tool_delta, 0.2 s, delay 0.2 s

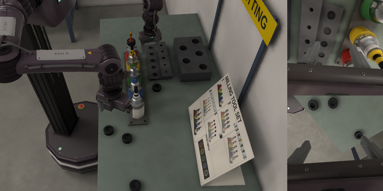R -114 863 613, -1 100 0, 90 1 -44, 110. L 26 1012 1144, 0 100 0, -96 0 -28, 65. Base. Camera 1174, -1 78 63, 100 1 0

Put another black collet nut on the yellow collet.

R499500500 L553490572501500444500 B500500500
